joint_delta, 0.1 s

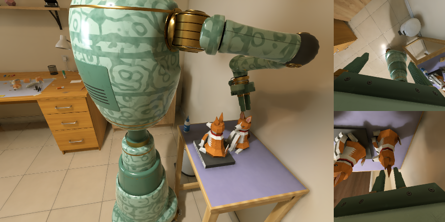R joints 82 66 -107 112 109 -118 29, 328 -422 225, -23 -43 -88, 88 -47 0, 24. L joints 65 41 -50 103 137 -152 114, 454 242 365, 0 0 -100, 0 -100 0, 110. Torso joints 479. Base. Camera -434 -483 606, 70 48 -53, 58 -81 3

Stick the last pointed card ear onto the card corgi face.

R536541498546541455519500 L500500499501500500501500 B500500500
